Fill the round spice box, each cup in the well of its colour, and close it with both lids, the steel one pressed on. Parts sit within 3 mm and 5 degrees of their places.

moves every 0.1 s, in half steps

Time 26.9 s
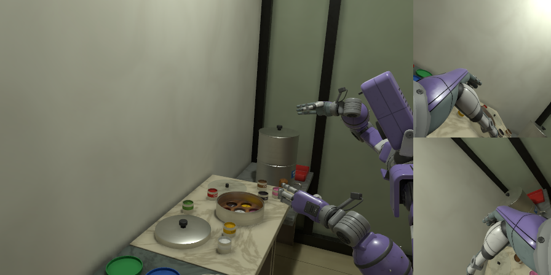C516 R611573641402517509511512599096t515488623i521606624m504606625r487607622e694601661 L579615504509518598596524486096t515512623i521394624m504394625r487393622e652662435

hold
R500494500e492504501 L500494500
R502480498e474510498 L500480500e498486502
R502464498e458508495 L500464500e497472504
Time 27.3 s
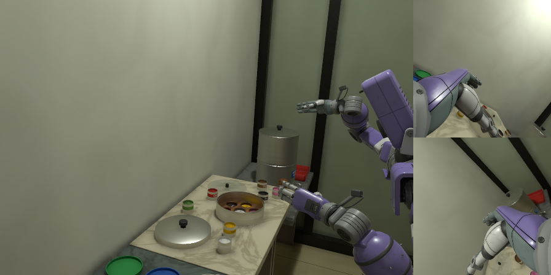C516 R611570641402517509511512599096t515488623i521606624m504606625r487607622e692602660 L579612504510518598596524486096t515512623i521394624m504394625r487393622e651661436

R502450500500500502500e451500492 L500452500500500502500e496458501
R500442500e445494487 L500442498e494450497
R500446500e452490484 L502446498e494454497
R500456500e464486486 L500456500e498460502
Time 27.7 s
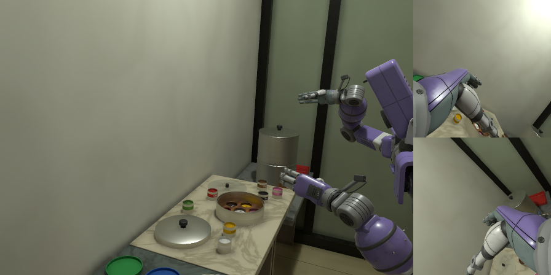C516 R612558641402516508511512599096t515488623i521606624m504606625r487607622e681601658 L580601504509519598596525486096t515512623i521394624m504394625r487393622e650652435

R500458500e476480488 L500458502e500460502
R500460500e485474490 L500458502e502460502
R498462500e495470491 L500462500e504460503
R498474502e505474495 L500474500500500498500e509466507
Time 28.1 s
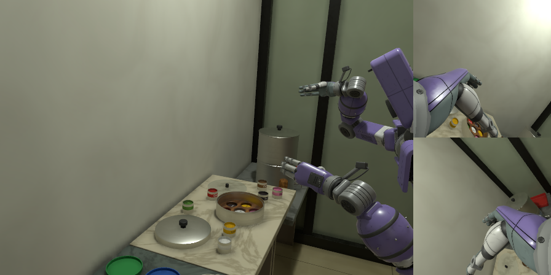C516 R611550641402516509511512599096t515488623i521606624m504606625r487607622e678596656 L579592504509518598596525486096t515512623i521394624m504394625r487393622e650643436

R495492503500500498500 L498492500e509482505
hold
R498504500
hold
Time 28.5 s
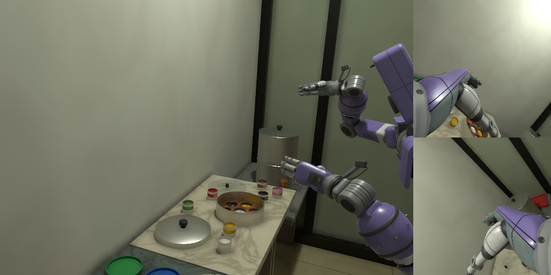C516 R611550641402517509511512599096t515488623i521606624m504606625r487607622e679594656 L579593504510518598596524486096t515512623i521394624m504394625r487393622e651641437

L500498500
hold
B502498500
B506493499
B510488498
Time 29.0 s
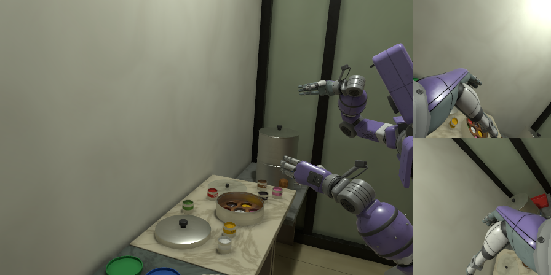C516 R611549642402517509511512599096t515488623i521606624m504606625r487607622e679594657 L579592505510518598596524486096t515512623i521394624m504394625r487393622e650641438

B515483497
B520478496
B523473496
B526469495
